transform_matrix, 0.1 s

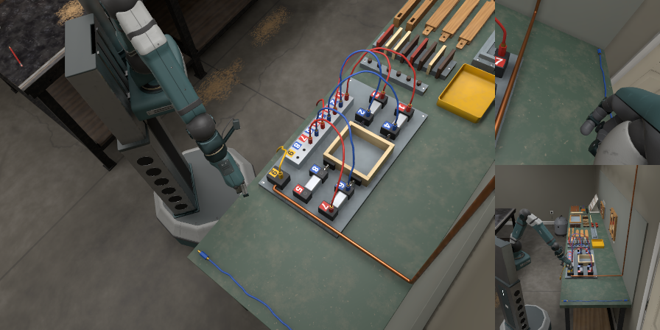R 252 -439 1009, 10 17 -98, 15 -98 -15, 38, tips 15 11 113, 15 83 113, 7 44 74. Base. Camera 326 -1014 2100, -3 50 -87, 96 -22 -16
matrix: 0.983 0.153 0.099 0.252 0.135 -0.976 0.171 -0.439 0.123 -0.154 -0.980 1.009; gripper: 0.038; thumb: 0.015 0.011 0.113; index: 0.015 0.083 0.113; middle: 0.007 0.044 0.074
base: 0.000 0.000 0.000

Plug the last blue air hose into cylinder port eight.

matrix: 0.989 0.136 0.051 0.212 0.124 -0.974 0.190 -0.467 0.075 -0.181 -0.981 0.986; thumb: 0.014 0.010 0.112
